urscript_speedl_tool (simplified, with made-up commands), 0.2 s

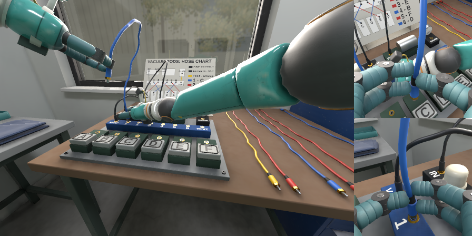R -209 171 455, -81 25 53, 55 2 83, 2, tips 0 -12 129, 12 5 131, -12 9 130. L -160 -2 316, 59 52 62, 70 5 -71, 2, tips 0 11 129, 12 -6 133, -12 -9 131. Base. Head 0 23. Camera 251, 0 39 92, 100 0 0

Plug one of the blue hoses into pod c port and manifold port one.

right: speedl(in_tool([-0.027, 0.000, 0.006, 0.00, -0.08, 0.00]), a=5)
right: rq_move(255)
right: set_thumb([0.000, 0.016, -0.010])
right: set_index([0.000, -0.014, -0.009])
right: set_middle([0.000, -0.012, -0.009])
left: speedl(in_tool([0.000, 0.000, 0.000, 0.00, 0.00, 0.00]), a=5)
left: rq_move(255)
left: set_thumb([0.000, 0.000, 0.000])
left: set_index([0.000, 0.000, 0.000])
left: set_middle([0.000, 0.000, 0.000])
set_base([0.000, 0.000, 0.00])
set_head([0.00, 0.00])
